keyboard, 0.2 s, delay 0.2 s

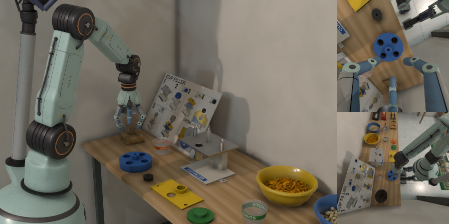R -158 645 1618, -1 100 0, -92 -1 40, 57, tips 0 -39 147, 30 17 147, -30 17 147. Base. Camera 1584, 0 34 94, 100 1 0

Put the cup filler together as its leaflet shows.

> d5 f34 s1 q2 x11 thumb 0 -12 5 index 22 12 10 middle -22 12 10
